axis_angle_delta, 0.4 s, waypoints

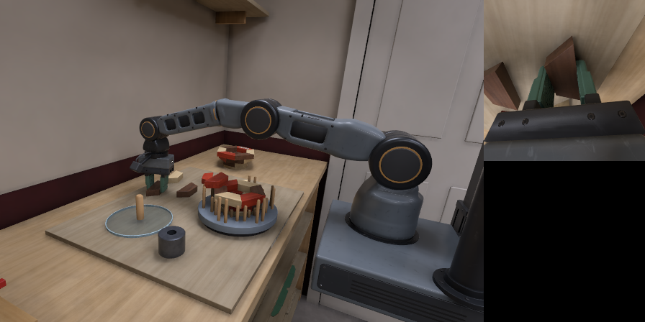R 701 25 30, 0 0 -100, 95 32 0, 33. Base. Camera 149 664 373, 37 -88 -29, -91 -40 7

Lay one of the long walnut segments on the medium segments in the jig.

position: -1.2 0.2 2.6; rotation: -0.01 0.00 1.00 1.0; gripper: 0.1
base: 0.0 0.0 0.0
